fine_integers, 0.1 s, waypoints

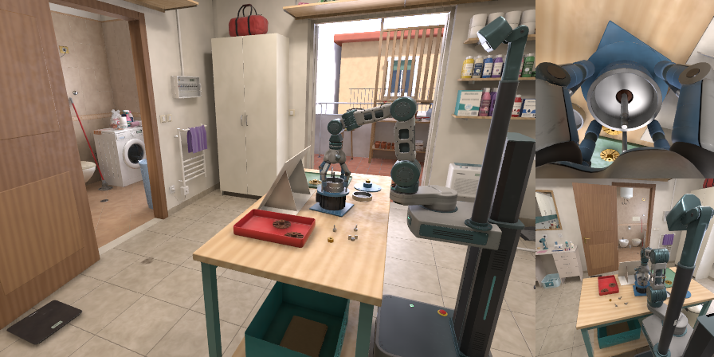R 521 34 145, 0 0 -100, 89 -46 0, 116, tips 0 -68 158, 67 0 158, 0 68 157, -68 0 157. Base. Camera 291 1434 585, 36 -88 -29, -93 -38 -1
52051,3443,14525,-26797,-16383,-4,11629,0,-6772,15786,6682,0,15789,0,6757,15739,-6760,0,15726,0,0,0

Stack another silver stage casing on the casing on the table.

52039,3491,14541,-26796,-16430,-4,10714,0,-6372,15686,6282,0,15689,0,6257,15739,-6160,0,15726,9,-1,-2
